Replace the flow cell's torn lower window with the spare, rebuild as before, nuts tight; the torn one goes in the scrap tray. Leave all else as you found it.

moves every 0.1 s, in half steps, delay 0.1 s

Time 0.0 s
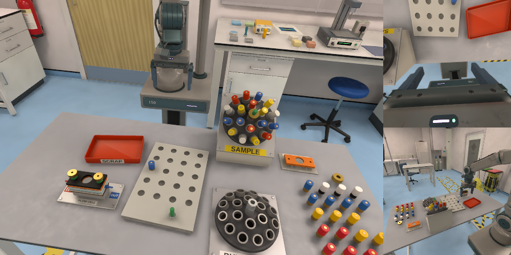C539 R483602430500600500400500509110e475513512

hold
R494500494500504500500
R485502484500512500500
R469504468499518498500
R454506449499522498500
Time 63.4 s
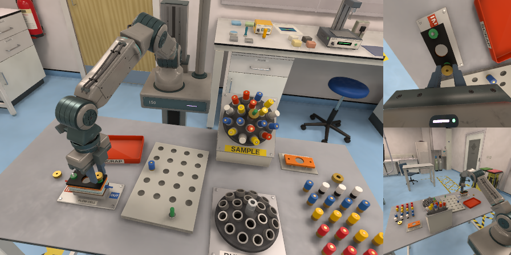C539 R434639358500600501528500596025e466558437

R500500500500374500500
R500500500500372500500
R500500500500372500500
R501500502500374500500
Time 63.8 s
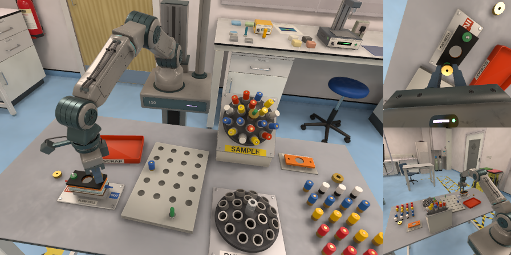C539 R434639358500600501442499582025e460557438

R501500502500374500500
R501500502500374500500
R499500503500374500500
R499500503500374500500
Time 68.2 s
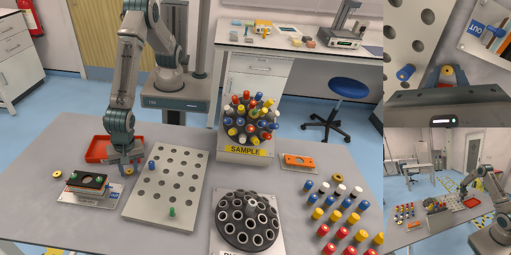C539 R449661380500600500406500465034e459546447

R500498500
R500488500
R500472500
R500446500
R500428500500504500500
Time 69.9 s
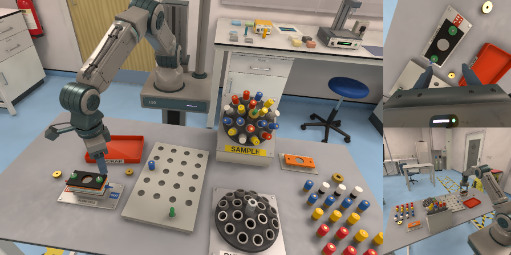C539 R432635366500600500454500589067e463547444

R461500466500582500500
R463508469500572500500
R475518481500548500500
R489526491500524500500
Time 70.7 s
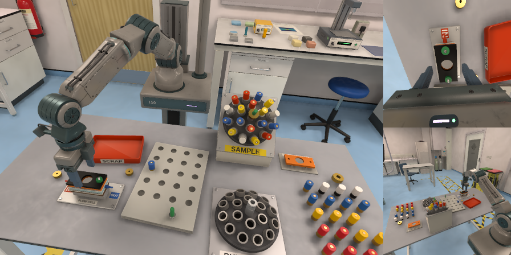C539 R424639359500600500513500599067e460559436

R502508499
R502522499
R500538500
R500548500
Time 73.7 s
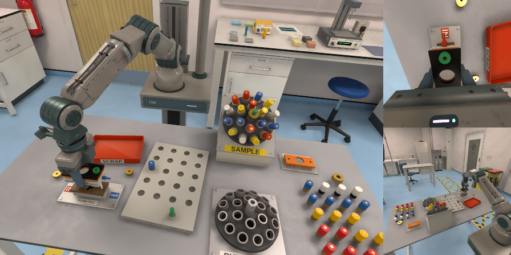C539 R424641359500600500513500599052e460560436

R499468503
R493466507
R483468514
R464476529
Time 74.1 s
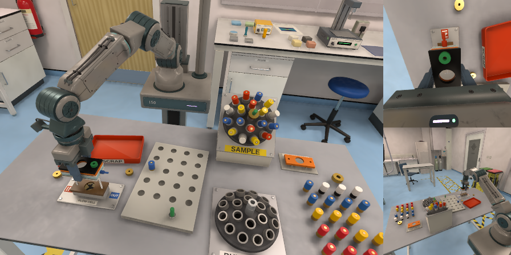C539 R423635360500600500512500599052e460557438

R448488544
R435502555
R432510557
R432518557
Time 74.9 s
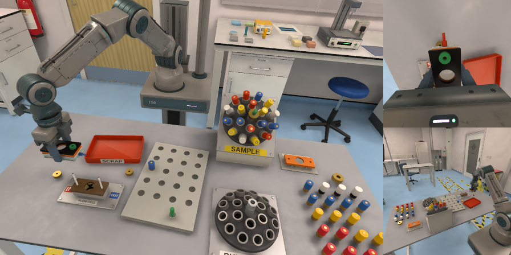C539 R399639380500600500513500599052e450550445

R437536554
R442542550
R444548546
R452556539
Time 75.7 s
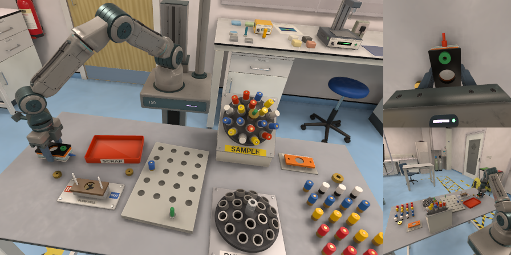C539 R379659397500600500512500599052e437555447

R498516501
R500504500
hold
hold
R500498500
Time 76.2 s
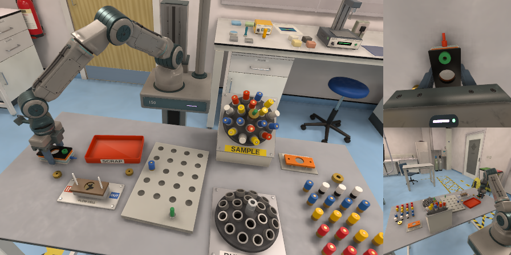C539 R379662397500600500512500599052e436557446

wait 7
R500500500500500500510
R500500500500500500509
hold
hold
R500496500
R500486500
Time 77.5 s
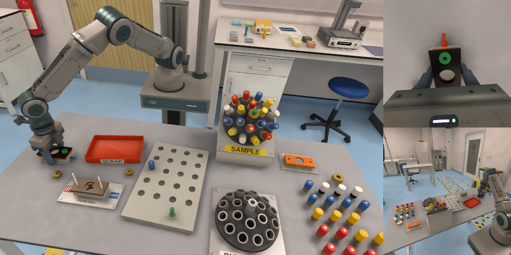C539 R379662397500600500512500599061e436557446

R500470500
R500442500
R507424496
R531424475
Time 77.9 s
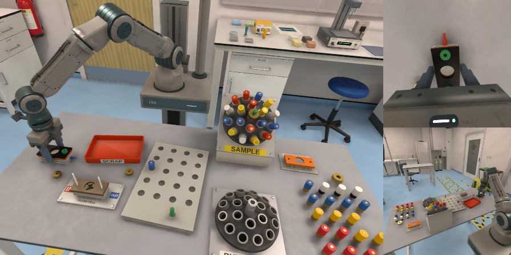C539 R379656397500600500512500599061e437554448

R558438454
R578452436
R583462433
R585468432
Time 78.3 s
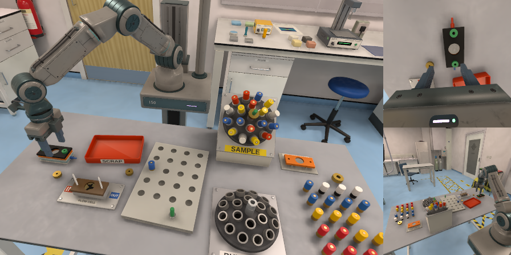C539 R389643389500600500512500599061e444549448

R585472429
R587476428
R587480428
R588486430
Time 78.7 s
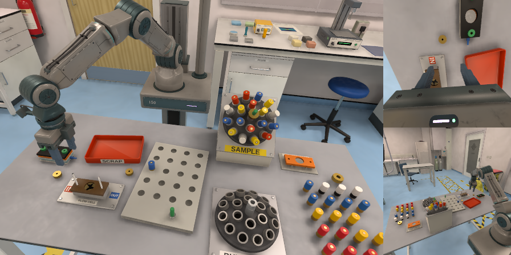C539 R406637374500600500513500599061e453551444

R581498434
R559528451
R533554471
R514556488
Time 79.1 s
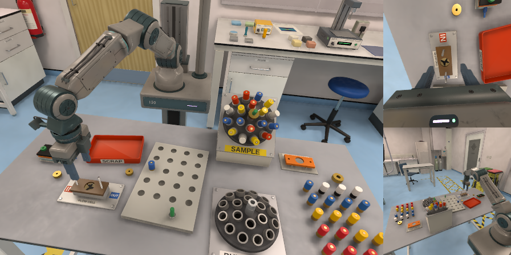C539 R422637361499600500512500599061e459557438

R505542497
R500522500
hold
hold
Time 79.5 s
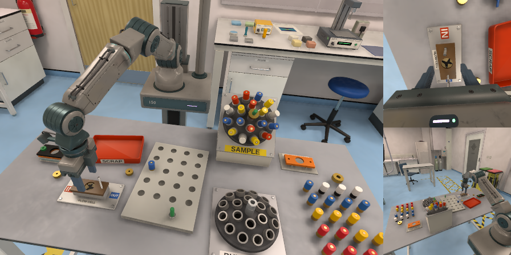C539 R424646359500600500513500599061e460561435

hold
hold
R500500500
R500510500
R500524500
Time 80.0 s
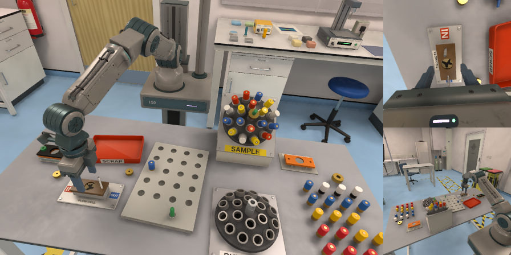C539 R424646359500600500513500599061e460561435

R500538500
R500540500
R500528500
R498514501
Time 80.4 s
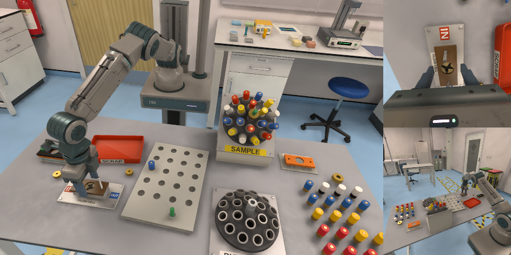C539 R424653359500600500512500599061e459564434

hold
hold
R500500500500500500482
hold
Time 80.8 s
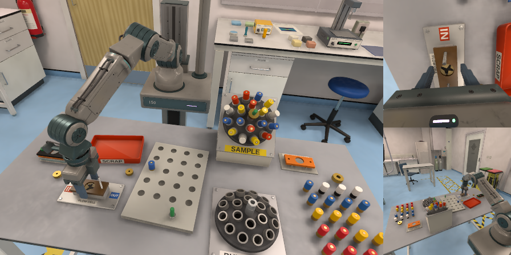C539 R424654359500600500512500599061e459565434

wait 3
R500500500500500500495
hold
hold
R500494500
R500486500
R500474500
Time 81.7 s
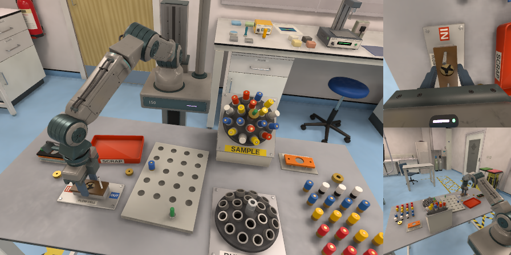C539 R424654359500600500512500599046e459565434

R501464502
R501460502
R500460500
R499460498
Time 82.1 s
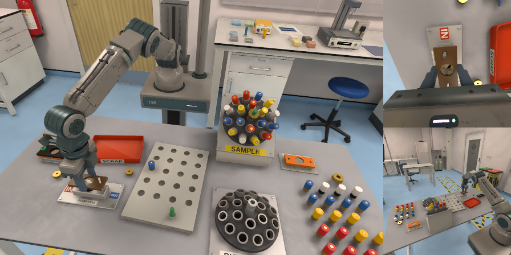C539 R424647359500600500513500599046e460562435

R500460500
R501462502
R501464504
R503468519500498500500
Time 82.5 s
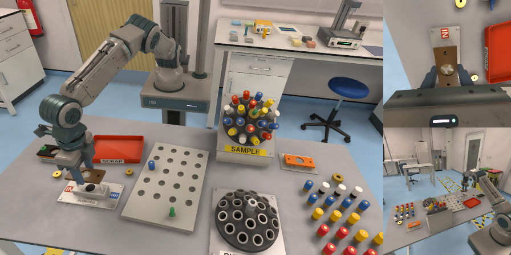C539 R424639359500600500513500599046e460559437

R505476540500496500500
R510492570500494500500
R515508591500494500500
R516518604502492499500
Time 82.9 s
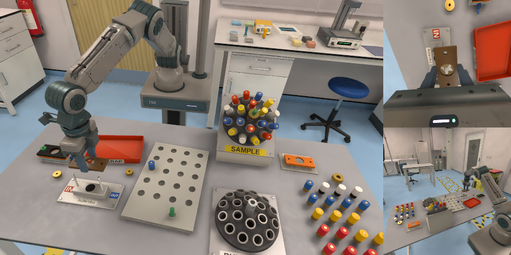C539 R425636369500600500509500600046e462550442

R516524607503492501500
R515530605503492501500
R516532604500490500500
R514534597500490500500
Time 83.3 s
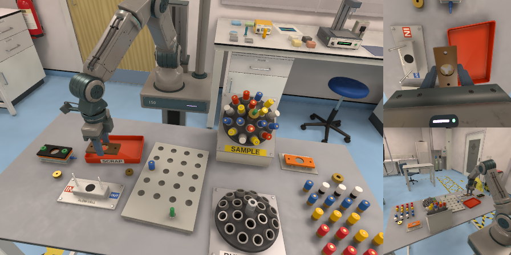C539 R429641391500600500504500600046e466537454

R512536583500492500500
R507534558502494499500
R504528536502494499500
R501516516
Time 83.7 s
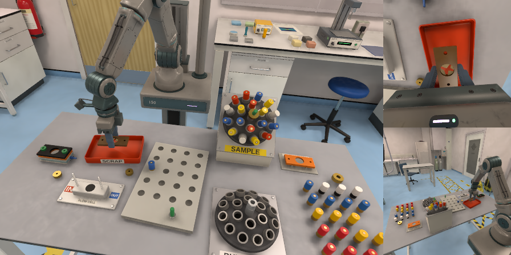C539 R431648406500600500498500600046e466531462

hold
hold
hold
R502510499
R504524499
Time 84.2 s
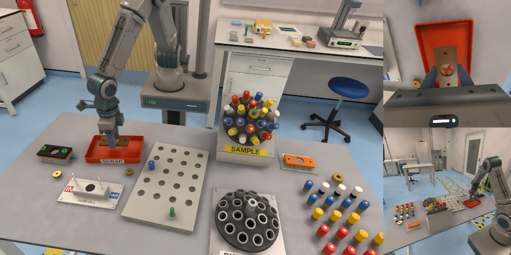C539 R431650407500600500497500600046e466531462

R503540501
R501548502
R500542500
R500530500
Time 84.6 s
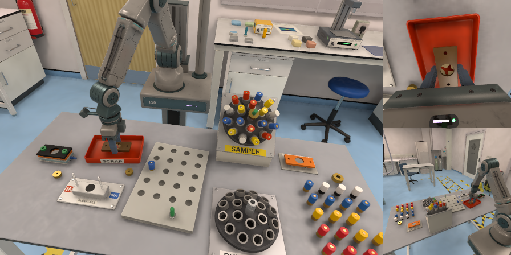C539 R432658407500600501497499600046e465534458

R500516500
R501510502
hold
R500504500
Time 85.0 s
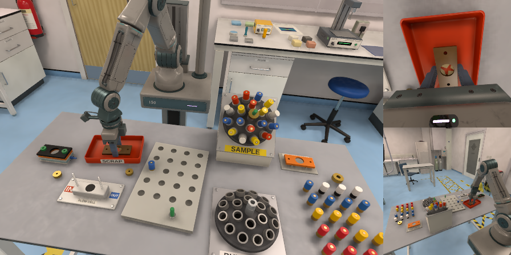C539 R432661407500600500497500600046e464536456

hold
hold
R500500500
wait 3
R500500500500500500510
R500500500500500500509
hold
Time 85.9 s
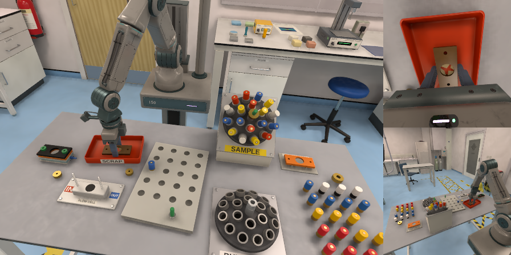C539 R432661407500600500497500600056e464536456

hold
R500496500
R500486500
R503468501500498500500
R503442501500492500500
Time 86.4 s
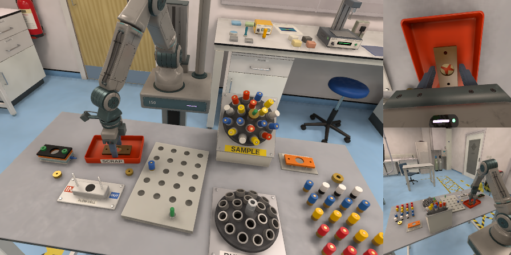C539 R432660407500600500497500600055e464535456

R510418501500484500510
R523394502500478500500
R540384502501474502500
R558384505501472502500
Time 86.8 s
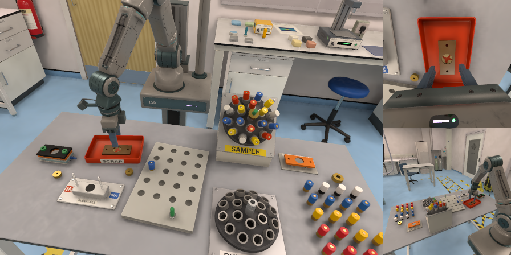C539 R434645407500600500487500599055e467528465

R574392506500472500500
R588402506502472499500
R597412505502470499500
R607422506502468499500
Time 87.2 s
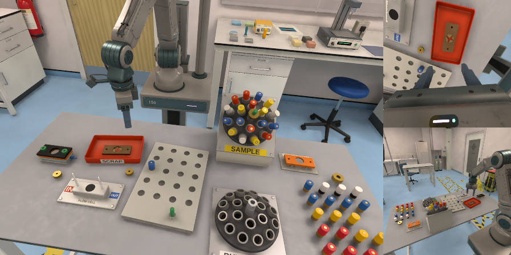C539 R449622408500600500468500595065e473520481

R613428507500466500500
R616436509500466500500
R620444507500466500500
R623450508502466499500
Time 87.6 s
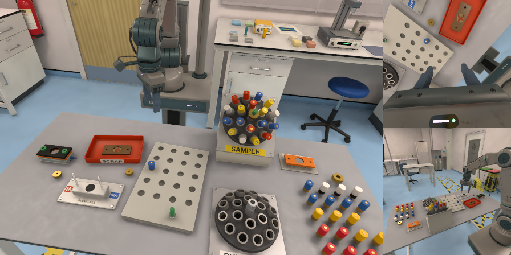C539 R471607409499600500446499584065e477516491

R625454508502464499500
R625460508501464497500
R627464507499464498500
R628468509500466500500
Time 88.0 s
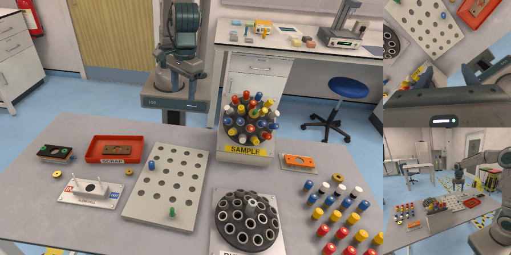C539 R497597410499600500427499568065e480516494

R631470509500466500500
R631474509502466499500
R630478508502466499500
R630482508499466498500
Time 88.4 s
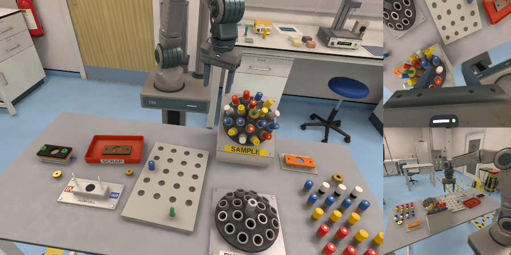C539 R524591412499600500412499548065e487517490

R633484508499466498500
R631486509500468500500
R633492508502468499500
R633496508501470497500
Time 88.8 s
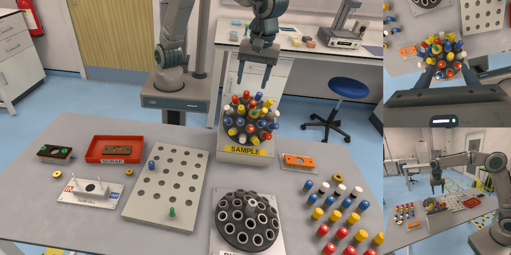C539 R551587413499600500403499526065e497522482

R630498508499470498500
R625502508499472498500
R611510508500474500500
R585518506500476500500
